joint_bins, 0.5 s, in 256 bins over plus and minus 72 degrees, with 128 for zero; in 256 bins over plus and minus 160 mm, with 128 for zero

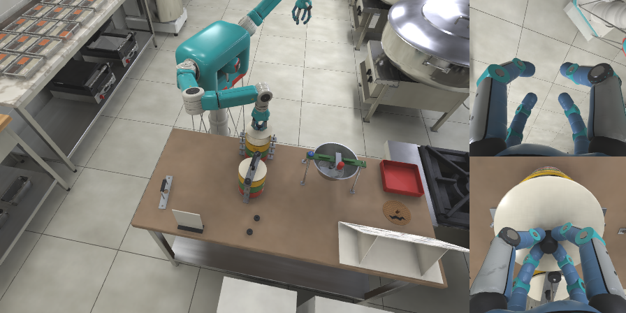R joints 96 63 -79 91 106 -92 68, 492 -264 238, 0 0 -100, 94 -34 0, 14, tips 0 -13 123, 15 0 122, 0 14 122, -12 0 123. L joints 134 90 -92 100 -51 115 -46, 327 367 447, 0 0 -100, 1 -100 0, 42, tips 0 28 123, 28 0 123, 0 -28 123, -28 0 123. Torso joints 508. Base. Camera 916 -1037 1201, -35 47 -81, 80 60 0

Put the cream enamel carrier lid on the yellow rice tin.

122 127 126 131 124 133 130 1 128 128 128 128 128 128 128 128 128 128 128 128 128 128 128 128 128 128 128 85 128 128 128 128 128 128 128 128 128 128 128 128 128 128 128 128
